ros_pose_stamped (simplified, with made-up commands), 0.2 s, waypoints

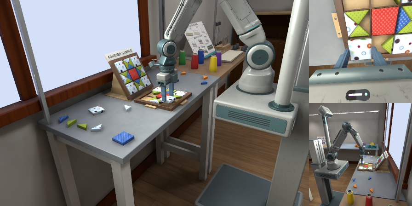R 378 255 889, -1 1 -100, 6 -100 -1, 56. Base. Camera -170 1061 1300, 56 -72 -41, -80 -60 -4
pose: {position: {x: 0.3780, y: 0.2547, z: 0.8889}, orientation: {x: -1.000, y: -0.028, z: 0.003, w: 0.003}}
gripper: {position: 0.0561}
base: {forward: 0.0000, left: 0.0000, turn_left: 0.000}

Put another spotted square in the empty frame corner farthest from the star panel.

pose: {position: {x: 0.3766, y: 0.2547, z: 0.8838}, orientation: {x: -1.000, y: -0.028, z: -0.001, w: 0.001}}
gripper: {position: 0.0501}
